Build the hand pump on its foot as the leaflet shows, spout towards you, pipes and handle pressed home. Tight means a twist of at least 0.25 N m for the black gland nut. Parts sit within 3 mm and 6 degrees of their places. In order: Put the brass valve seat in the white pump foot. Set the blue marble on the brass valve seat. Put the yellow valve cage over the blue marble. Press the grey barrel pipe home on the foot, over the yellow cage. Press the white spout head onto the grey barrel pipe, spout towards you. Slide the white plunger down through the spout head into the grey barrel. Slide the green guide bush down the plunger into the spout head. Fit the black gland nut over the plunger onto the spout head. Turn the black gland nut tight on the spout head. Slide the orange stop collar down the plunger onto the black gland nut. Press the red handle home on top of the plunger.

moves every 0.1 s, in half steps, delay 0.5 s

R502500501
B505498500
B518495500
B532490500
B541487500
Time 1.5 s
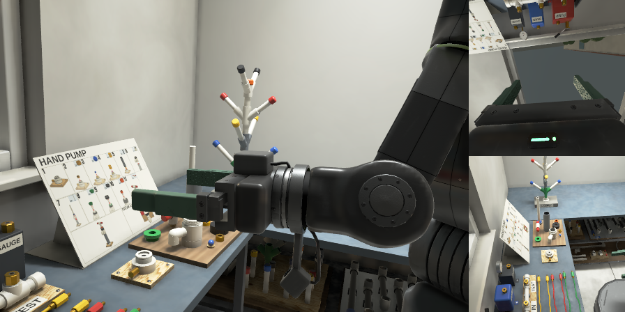C511 R482528353406507533467497406110e574448365

B541487500
B531490500
B515495500
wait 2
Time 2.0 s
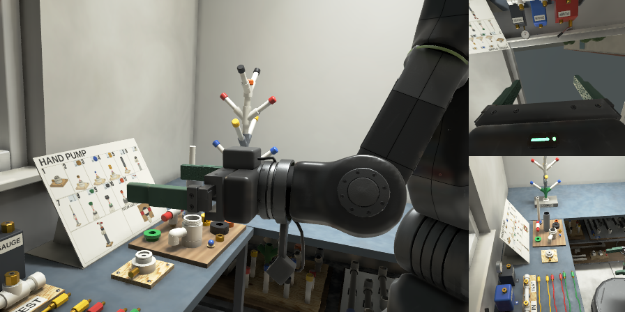C511 R477529364406507533467497406110e569448376

hold
hold
hold
hold
hold
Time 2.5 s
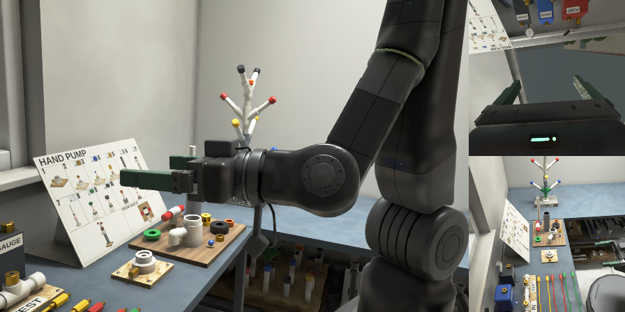C511 R474529372406507533467497406110e565448384

R507512529493514496500
R512526560484528491500
R517536582475540489500
R522540592468548488500
R522542592465550489500
R523540588465552491500
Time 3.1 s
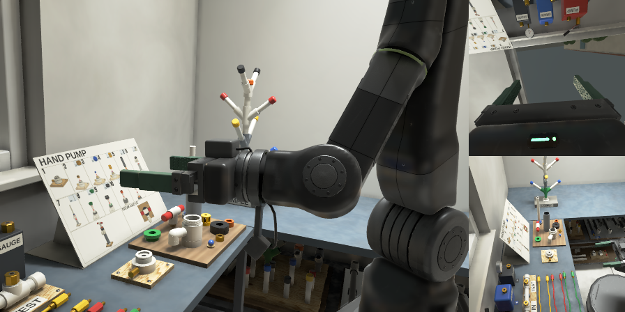C511 R474530374407509537463495407110e565448384

R522540585464552496500
R524540580463552497500
R525538579463552500500
R525538576465552501460
R522536573465552504460
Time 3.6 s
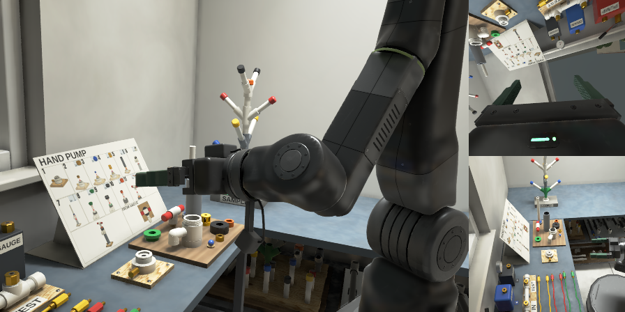C511 R479540398432532566427477435110e564448385

R520536569465552507460
R520536567465552510500
R520534567467552511500
R518534565467550514460
R518534562470550517474
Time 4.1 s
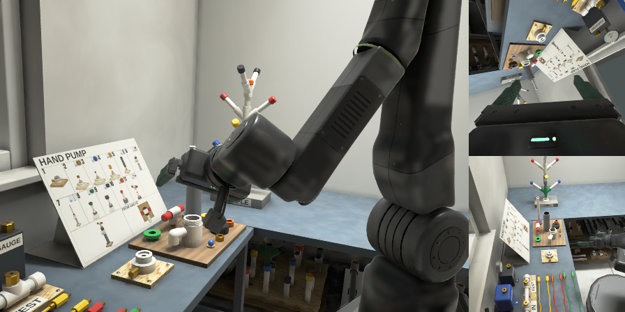C511 R484550417463554575409464481110e561448387

R516532561472552518500
R516532561470552519500
R515532560473550522500
R515532560476550522500
R512532560478552523500
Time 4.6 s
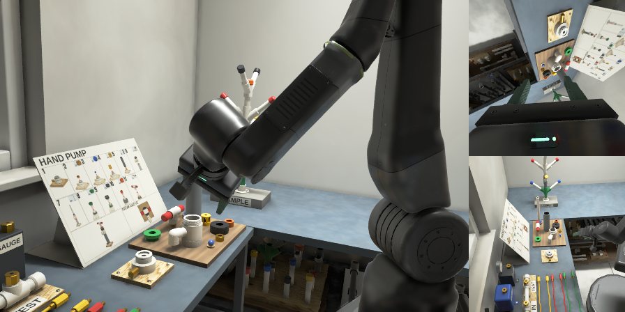C511 R490561437493577563421457543070e555449392

R512532560478552526500
R512532560479552527500
R511532562481552526500
R509532563484552525500
R508532565485552527500
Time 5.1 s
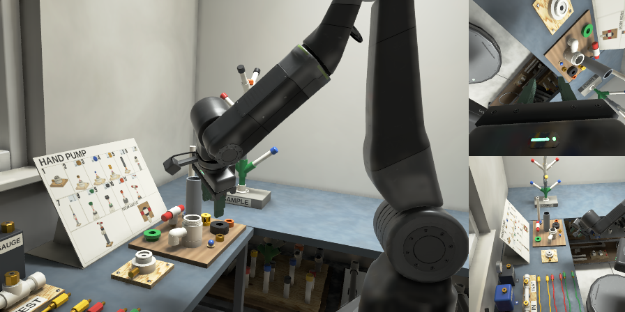C511 R493569452502590544456461581046e549451400

R510534566487552528500
R510534569488552529500
R509536570491554529500
R507538572492554528500
R507544575494550526500
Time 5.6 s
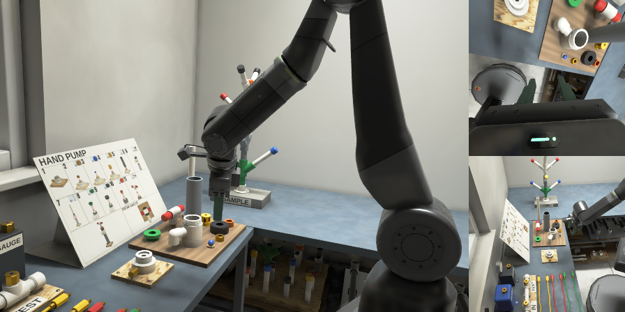C511 R496580471495596526516475595046e543455413

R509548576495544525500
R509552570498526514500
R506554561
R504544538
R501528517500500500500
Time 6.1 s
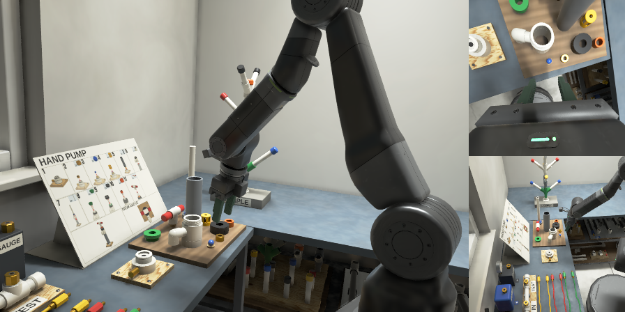C511 R497589489482596523561493579046e538462429

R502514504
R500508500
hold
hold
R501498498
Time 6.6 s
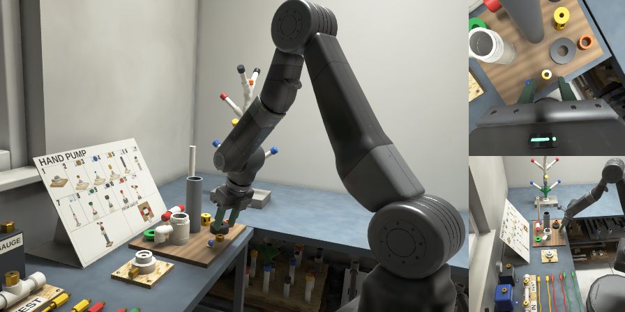C511 R499603504477594524573500568046e533471443

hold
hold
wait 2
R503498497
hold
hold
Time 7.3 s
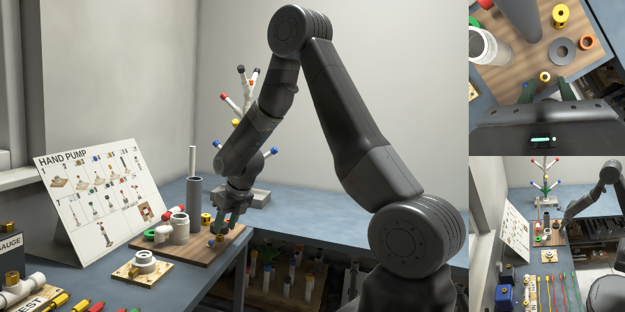C511 R499605505477594524574500568046e532472444

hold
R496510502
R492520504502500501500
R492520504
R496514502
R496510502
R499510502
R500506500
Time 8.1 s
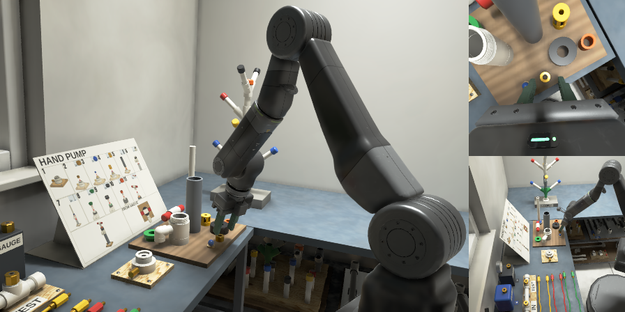C511 R498607505477594525574500568046e531473445

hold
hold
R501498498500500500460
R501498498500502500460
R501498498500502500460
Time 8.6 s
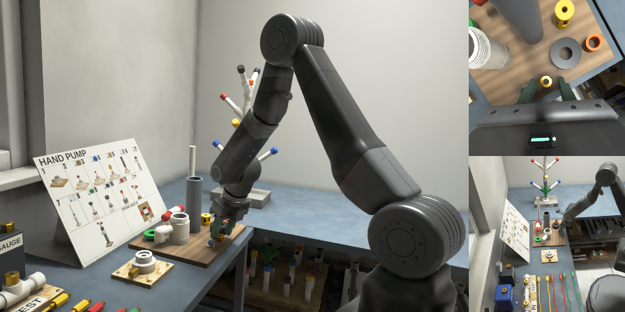C511 R497610506477594525574500568046e529476447

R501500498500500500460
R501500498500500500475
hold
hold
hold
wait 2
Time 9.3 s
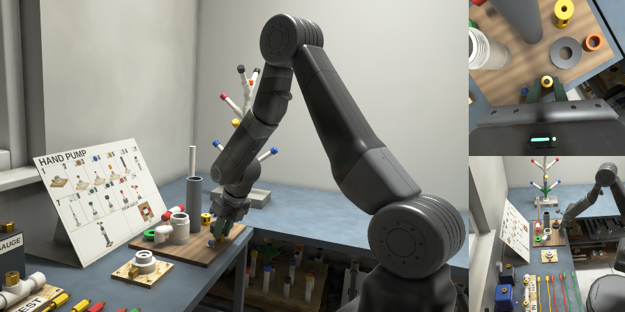C511 R497610506477594525574500567025e529476447

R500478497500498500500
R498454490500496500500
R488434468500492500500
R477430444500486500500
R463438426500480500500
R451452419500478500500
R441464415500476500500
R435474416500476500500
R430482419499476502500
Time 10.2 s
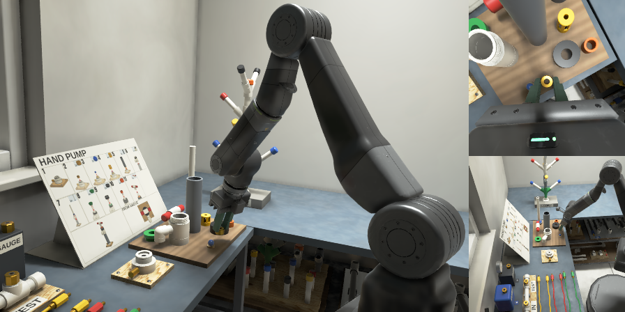C511 R494598499476594523570500572025e534468438

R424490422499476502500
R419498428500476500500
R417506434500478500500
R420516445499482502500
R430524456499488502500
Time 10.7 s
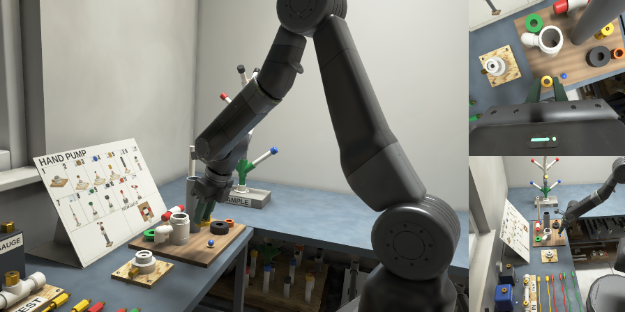C511 R479589479472594519554499584025e533462423

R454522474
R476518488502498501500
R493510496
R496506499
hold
